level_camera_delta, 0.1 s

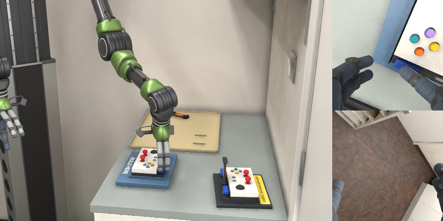R -495 530 1270, 37 81 -45, 52 -58 -63, 126, tips 0 -75 146, 12 74 147, -12 74 147. L -11 633 1299, 3 97 -23, -12 23 97, 37, tips 0 26 144, 12 -29 147, -12 -28 147. Base. Camera 1534, 0 32 95, 100 0 0

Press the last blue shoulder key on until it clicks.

R502500499500500500500i500500500m500500500 L498501500498500500516t500515505i500500500m500500500 B500500500
